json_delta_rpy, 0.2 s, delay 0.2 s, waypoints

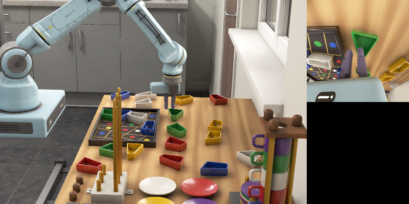R 612 57 51, 0 0 -100, 98 19 0, 13. Base. Camera 633 -1724 678, -5 94 -33, 100 5 1

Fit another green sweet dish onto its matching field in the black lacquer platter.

{"arm": {"position": {"x": 0.1, "y": -2.0, "z": -22.0}, "rotation": {"roll": 0.0, "pitch": 0.0, "yaw": -0.5}}, "base": {"forward": 0.0, "left": -0.5, "turn_left": 0.0}}
